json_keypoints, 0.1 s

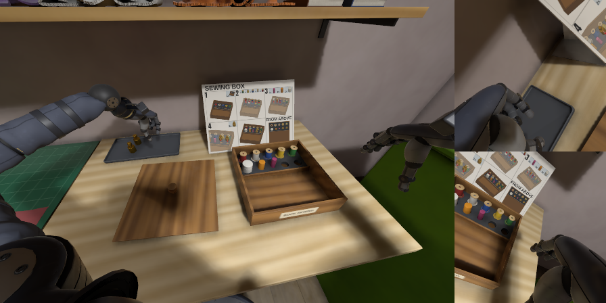R 494 -225 1036, 0 0 -100, 94 34 0, 96, tips 15 -12 123, 21 106 124, 4 106 125, -13 107 122, -28 104 102. L 526 488 925, -1 0 -100, -100 -5 1, 19, tips 15 -23 124, 16 -70 125, 6 -44 74, -10 -40 66, -21 -39 60. Base. Head 20 42. Camera 129 29 1310, 70 25 -67, 34 -94 0
{"right": {"points": [494.6, -224.8, 1156.3, 439.8, -245.0, 1036.5, 548.8, -205.3, 1036.1], "thumb": [14.9, -12.0, 123.1], "index": [21.1, 105.6, 124.2], "middle": [3.9, 106.3, 125.3], "ring": [-12.5, 106.7, 121.6], "little": [-28.2, 104.4, 102.2]}, "left": {"points": [527.2, 488.4, 1045.2, 506.8, 487.0, 925.4, 545.9, 488.9, 925.1], "thumb": [14.8, -22.8, 124.4], "index": [15.6, -70.1, 125.3], "middle": [6.5, -43.7, 74.4], "ring": [-9.8, -40.2, 66.2], "little": [-21.3, -38.6, 59.9]}, "base": [0.0, 0.0, 0.000], "head": [0.348, 0.731]}

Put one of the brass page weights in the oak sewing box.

{"right": {"points": [494.7, -224.9, 1156.5, 439.9, -245.1, 1036.7, 548.9, -205.4, 1036.3]}, "left": {"points": [520.7, 541.2, 1043.1, 500.5, 540.1, 923.2, 539.6, 542.0, 923.0], "thumb": [15.1, -22.7, 124.0], "index": [15.4, -70.3, 125.3], "middle": [6.4, -43.9, 74.8], "ring": [-9.8, -40.6, 66.2], "little": [-21.1, -38.5, 60.0]}, "head": [0.347, 0.733]}
